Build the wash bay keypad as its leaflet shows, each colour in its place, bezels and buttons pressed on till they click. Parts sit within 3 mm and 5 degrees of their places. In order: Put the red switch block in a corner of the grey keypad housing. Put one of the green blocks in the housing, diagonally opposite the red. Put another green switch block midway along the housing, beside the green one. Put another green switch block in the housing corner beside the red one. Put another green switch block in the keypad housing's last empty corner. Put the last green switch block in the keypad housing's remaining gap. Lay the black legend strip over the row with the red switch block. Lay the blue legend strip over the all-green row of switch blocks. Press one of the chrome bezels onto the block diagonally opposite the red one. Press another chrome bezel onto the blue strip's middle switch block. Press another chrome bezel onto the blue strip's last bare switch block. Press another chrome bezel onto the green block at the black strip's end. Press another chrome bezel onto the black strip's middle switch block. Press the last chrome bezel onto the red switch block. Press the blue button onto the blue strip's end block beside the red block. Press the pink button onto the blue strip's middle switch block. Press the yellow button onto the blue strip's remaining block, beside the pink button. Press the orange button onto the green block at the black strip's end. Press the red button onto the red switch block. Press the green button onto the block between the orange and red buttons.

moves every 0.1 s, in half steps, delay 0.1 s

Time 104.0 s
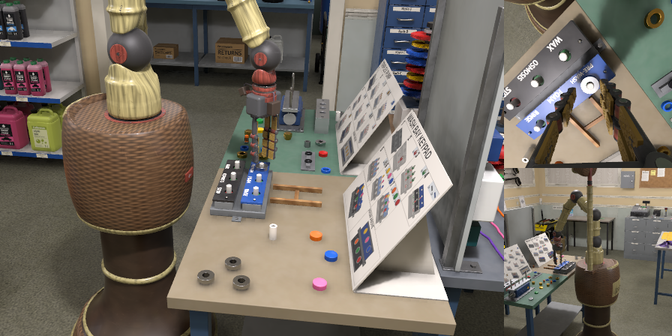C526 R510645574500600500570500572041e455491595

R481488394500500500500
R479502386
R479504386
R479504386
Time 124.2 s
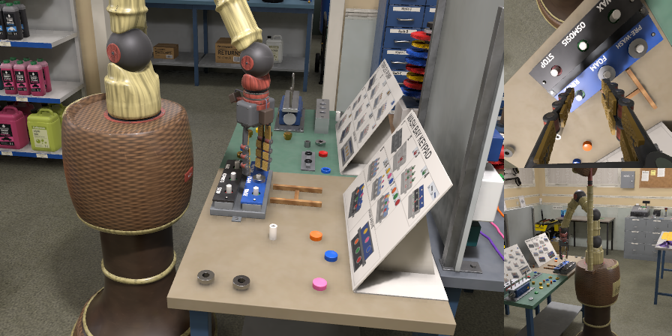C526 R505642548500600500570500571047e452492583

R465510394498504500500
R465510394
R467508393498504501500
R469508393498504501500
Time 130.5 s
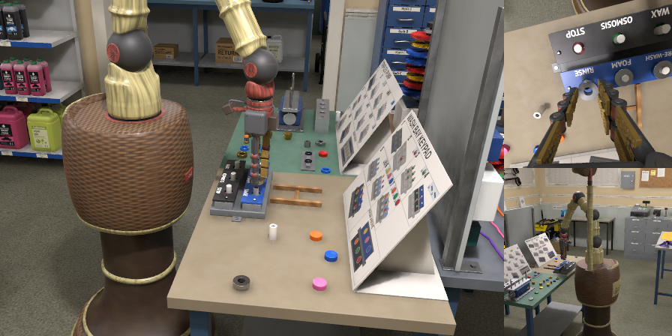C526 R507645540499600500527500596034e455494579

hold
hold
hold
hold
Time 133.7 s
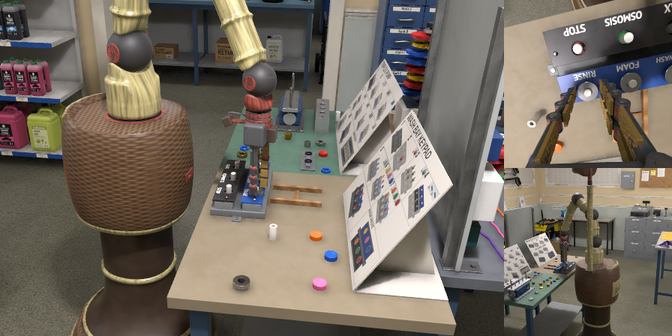C526 R507652540500600500527500596041e458497576

hold
hold
hold
hold
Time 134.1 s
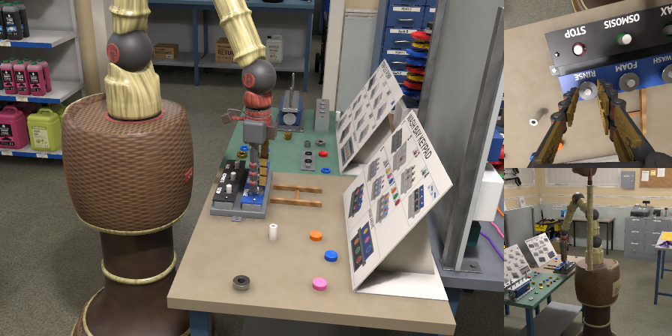C526 R506650540500600501527499596028e457497577

hold
hold
R500502502
R500510502
R498514501
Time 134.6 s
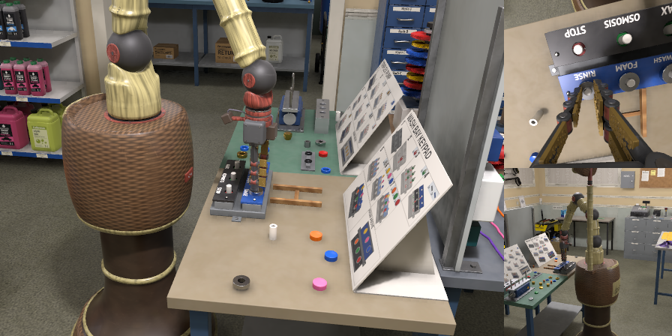C526 R506651540500600501527499596020e457497577

R498514501
R498516501
R497518503
R497520503
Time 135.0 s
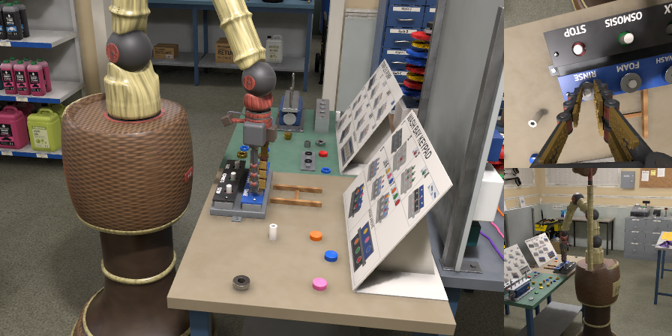C526 R506652540500600500527500596019e458498576

hold
hold
R498504501
R498490501500500500524
R497488503
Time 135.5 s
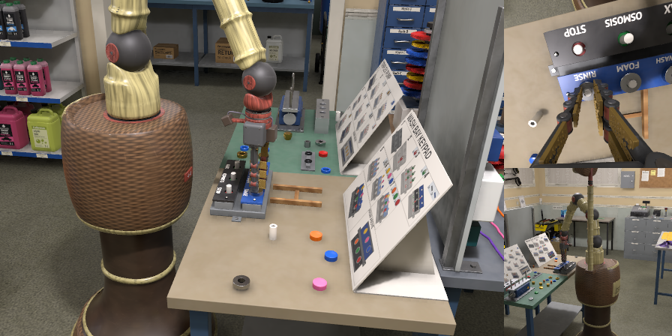C526 R506652540500600500527500596019e459498576

R497488503
hold
hold
hold
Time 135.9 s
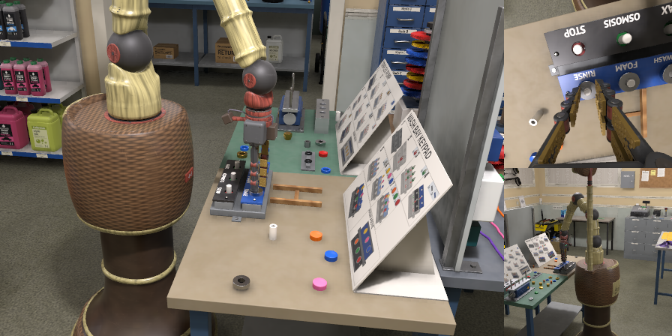C526 R506651540500600500527500596029e457497577

hold
hold
R498498501
R498506501
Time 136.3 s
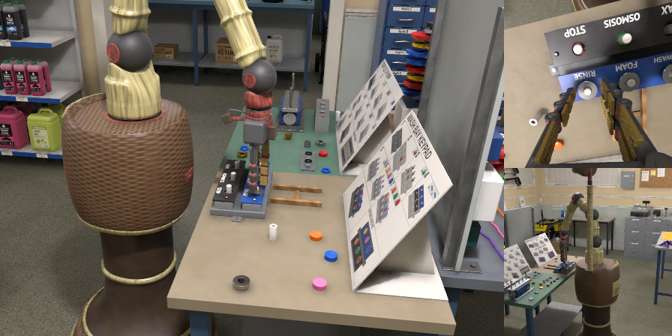C526 R507651540500600500527500596043e457497577

R498514501500500498460
R498512501500500500460
R498504501500500500460
hold
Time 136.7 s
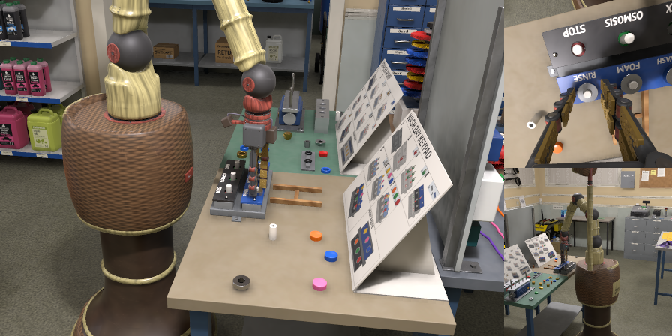C526 R506653540500600500527500596043e458498576

R498498501
R498498501500500500462
hold
hold
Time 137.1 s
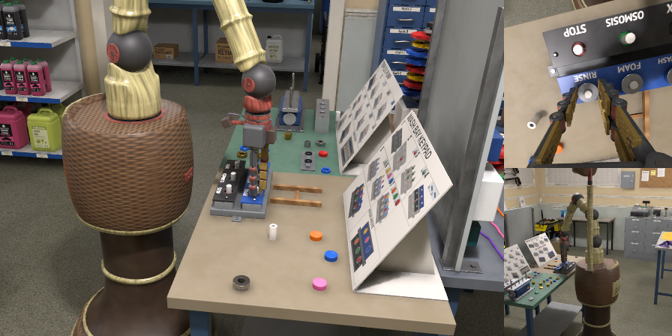C526 R506653540500600500527500596034e458498576

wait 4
R499494504
R499492504
hold
hold
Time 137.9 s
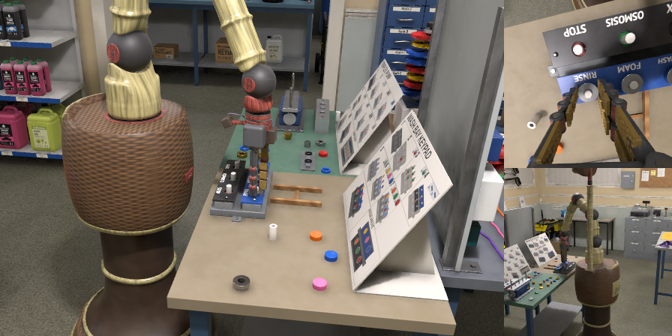C526 R506653540500600500527500596034e458498576

R499492504500500500510
R499492504500500500507
hold
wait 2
R500494502
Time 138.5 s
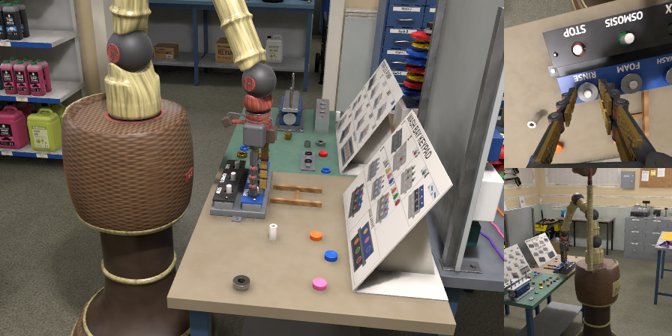C526 R506652540500600500527500596040e458498576

hold
hold
hold
hold
R498480501
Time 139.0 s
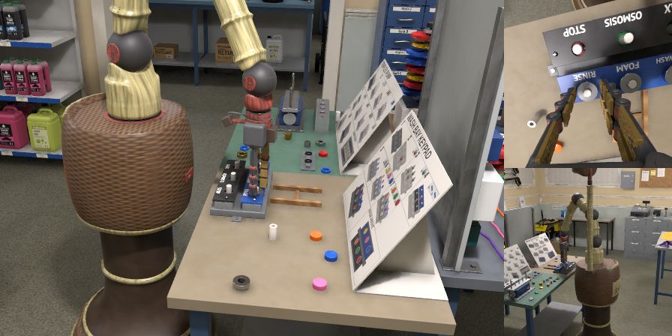C526 R507652540500600500527500596041e458498576

R496462499500500500506
R498448483500508498500
R495450464500516500500
R495470437500526500500
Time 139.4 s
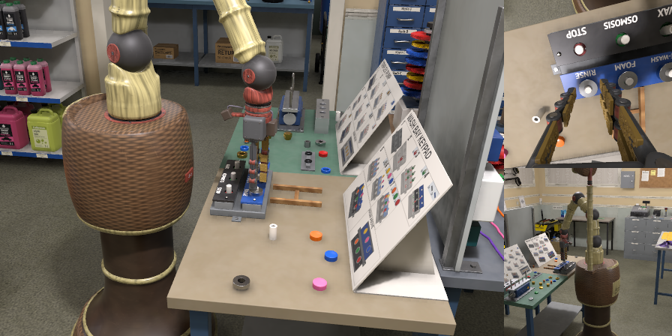C526 R506647539500600500528500596041e455495578

R491494421500534500500
R489508411500538500500
R490508409500538500500
R489506411498538500500
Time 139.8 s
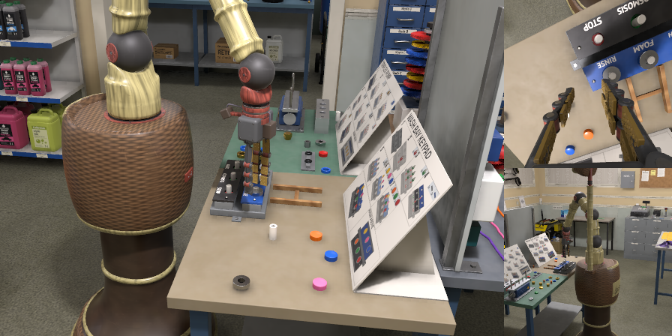C526 R505644527500600501545499589047e454496571

R489506413498540501500
R489506411498540501500
R491506411498538500500
R491508411498538500500
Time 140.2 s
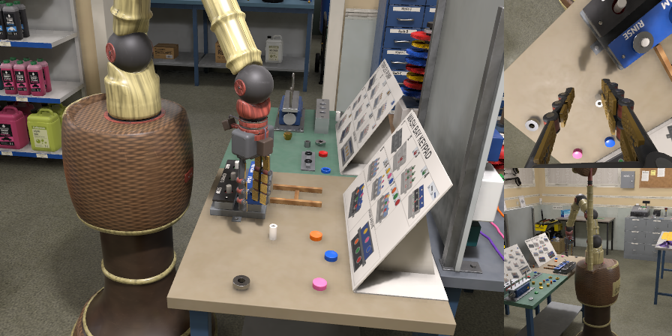C526 R503646506500600501570499571047e456501561

R489506413498538500500
R489506413498540501500
R489506413498538500500
R491506411498538500500
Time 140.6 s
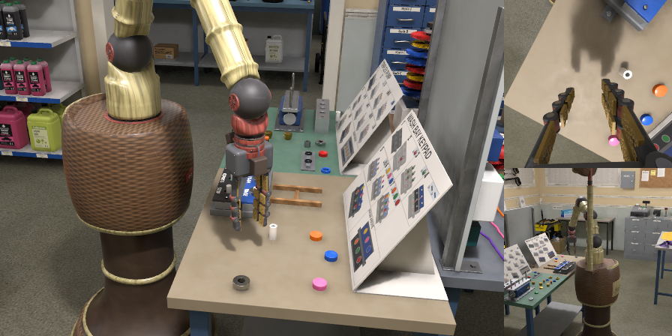C526 R501648487500600501587499550047e456508550

R491506411498538500500
R490506415498538501500
R491506421498534500500
R493502438498528500500
